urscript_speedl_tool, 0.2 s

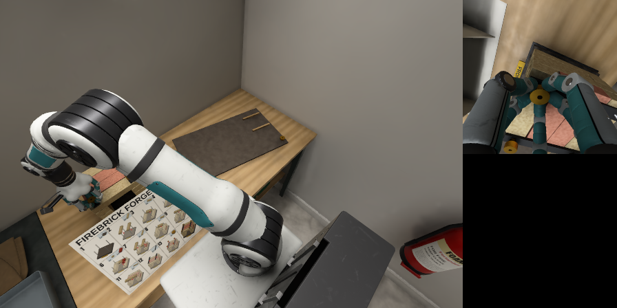R -518 721 335, 0 100 0, -24 0 97, 21, tips 0 -19 146, 17 -6 146, 11 15 146, -11 14 146, -17 -6 145. Base. Camera 899, 0 79 61, 100 0 0

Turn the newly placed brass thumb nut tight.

speedl(in_tool([0.003, -0.004, 0.000, 0.01, 0.00, 1.99]), a=5)
rq_move(245)
set_thumb([0.000, 0.000, 0.000])
set_index([0.000, 0.000, 0.000])
set_middle([0.000, 0.000, 0.000])
set_ring([0.000, 0.000, 0.000])
set_little([0.000, 0.000, 0.000])
set_base([0.000, 0.000, 0.00])
